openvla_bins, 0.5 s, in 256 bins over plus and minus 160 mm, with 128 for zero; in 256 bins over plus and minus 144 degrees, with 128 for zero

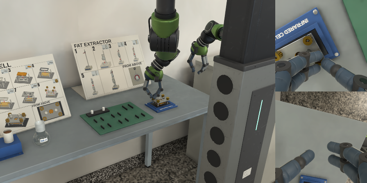R 314 -114 1620, -2 92 40, 80 25 -54, 20, tips 0 -19 146, 12 18 146, -12 18 146. L 76 19 1517, -1 92 39, -100 0 -4, 0, tips 0 9 145, 12 -7 145, -12 -8 146. Base. Camera 681, 2 -92 -40

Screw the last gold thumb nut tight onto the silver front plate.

128 128 128 128 128 128 41 128 128 128 128 128 128 128 128 128 130 127 130 127 174 148 0 128 128 128 128 128 128 128 128 128 128 128 128
